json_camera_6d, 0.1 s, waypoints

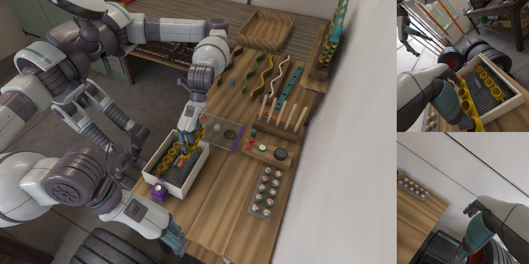R -105 243 574, 1 63 78, 90 34 -28, 119, tips 21 -14 152, 30 130 154, 6 130 155. L -22 30 919, 17 67 73, 44 -71 55, 64, tips 21 0 153, 22 -114 155, 9 -55 78. Base. Camera 880, -2 -63 -78
{"right": {"position": [-0.105, 0.243, 0.574], "rotation": [0.443, -0.700, 0.560, 0.896, 0.341, -0.283], "gripper": 0.119, "thumb": [0.021, -0.014, 0.152], "index": [0.030, 0.130, 0.154], "middle": [0.006, 0.130, 0.155]}, "left": {"position": [-0.022, 0.030, 0.919], "rotation": [-0.879, -0.229, 0.417, 0.444, -0.710, 0.546], "gripper": 0.064, "thumb": [0.021, 0.000, 0.153], "index": [0.022, -0.114, 0.155], "middle": [0.009, -0.055, 0.078]}, "base": [0.000, 0.000, 0.000]}

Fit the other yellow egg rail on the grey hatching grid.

{"right": {"position": [-0.106, 0.243, 0.573], "rotation": [0.444, -0.702, 0.556, 0.896, 0.337, -0.290], "gripper": 0.119, "thumb": [0.021, -0.014, 0.152], "index": [0.030, 0.130, 0.154], "middle": [0.006, 0.130, 0.155]}, "left": {"position": [-0.046, 0.077, 0.898], "rotation": [-0.896, -0.199, 0.396, 0.409, -0.716, 0.566], "gripper": 0.051, "thumb": [0.022, -0.016, 0.154], "index": [0.023, -0.101, 0.156], "middle": [0.009, -0.055, 0.078]}, "base": [0.000, 0.000, -0.001]}
